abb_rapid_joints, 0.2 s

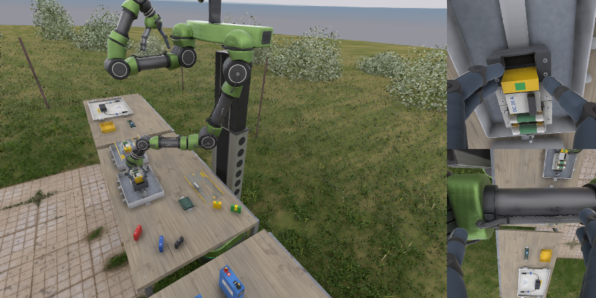R joints 5 79 133 3 108 -3, 241 -242 1632, 0 0 -100, 100 0 0, 126, tips 0 -75 146, 12 74 147, -12 74 147. L joints -38 14 77 -12 -53 -160, 518 -92 966, -2 0 -100, 93 -37 -2, 49, tips 0 34 146, 12 -28 146, -12 -36 147. Torso joints 836. Base. Camera 814 943 1800, -58 -62 -54, -75 66 4
T_ROB_R: MoveAbsJ [4.9,79.2,132.6,3.3,108.3,-2.7], vmax, fine, tool0;
T_ROB_R: g_MoveTo 126.1;
T_ROB_R: Set_thumb [0.0,-74.8,145.6];
T_ROB_R: Set_index [11.5,73.6,146.7];
T_ROB_R: Set_middle [-11.5,73.6,146.7];
T_ROB_L: MoveAbsJ [-37.5,14.0,77.1,-12.3,-53.5,-160.0], vmax, fine, tool0;
T_ROB_L: g_MoveTo 48.8;
T_ROB_L: Set_thumb [0.0,34.0,145.6];
T_ROB_L: Set_index [11.5,-28.4,146.0];
T_ROB_L: Set_middle [-11.5,-35.6,147.0];
Set_torso [835.9];
Set_base [0.0,0.0,0.0];

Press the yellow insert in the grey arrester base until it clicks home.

T_ROB_L: MoveAbsJ [-37.9,12.8,81.1,-12.5,-56.2,-159.9], vmax, fine, tool0;
T_ROB_L: g_MoveTo 54.7;
T_ROB_L: Set_thumb [0.0,37.1,145.6];
T_ROB_L: Set_index [11.5,-34.3,146.6];
T_ROB_L: Set_middle [-11.5,-35.3,147.0];
